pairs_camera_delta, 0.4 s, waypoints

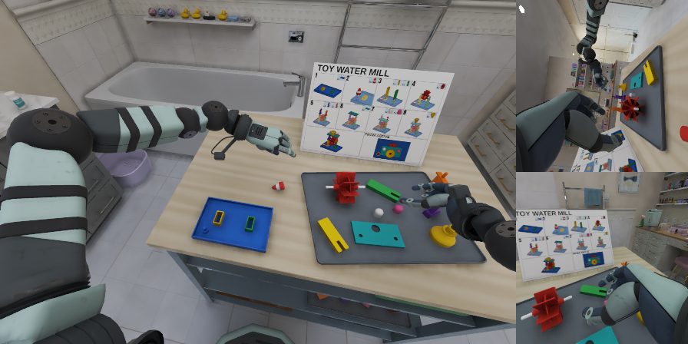R 351 51 487, -46 2 89, 78 -46 42, 27, tips 12 12 104, 13 67 106, 6 36 62, -9 34 55. L 69 -50 568, 62 33 71, -71 -15 69, 28, tips 13 -11 105, 13 -67 105, 6 -37 62, -9 -34 55. Base. Head 12 48. Camera 549, 0 -67 -74

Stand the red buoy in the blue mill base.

R: rotation rx=+0.0 ry=-0.1 rz=+0.1 grip=-1 thumb thumb_x=+0 thumb_y=+0 thumb_z=+0 middle middle_x=+0 middle_y=+0 middle_z=+0 ring ring_x=+0 ring_y=+0 ring_z=+0 | L: position x=-13 y=+32 z=+35 rotation rx=+18.9 ry=+11.6 rz=+14.9 grip=+1 thumb thumb_x=+0 thumb_y=+0 thumb_z=+0 index index_x=+0 index_y=+0 index_z=+0 middle middle_x=+0 middle_y=+0 middle_z=+0 ring ring_x=+0 ring_y=+0 ring_z=-1 | base forward=+0 left=+0 turn_left=+0.0
